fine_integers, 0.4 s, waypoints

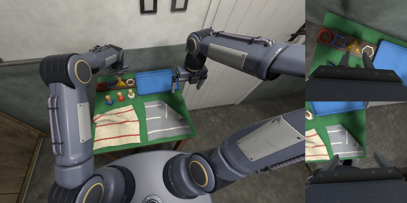R 389 -217 247, 0 0 -100, 0 -100 0, 110. L 658 105 107, 29 8 -95, 27 -96 0, 40. Base. Camera 43 -11 699, 55 -8 -83, -15 -99 0
38927,-21699,24727,-31409,-1,40,11000,65750,10491,10669,-30390,-4220,-4695,4030,0,0,0

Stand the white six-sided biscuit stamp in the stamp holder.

38905,-21725,24737,-31412,-1,16,11000,56962,4924,8684,-30852,-1631,-4698,4730,-8,-3,-2
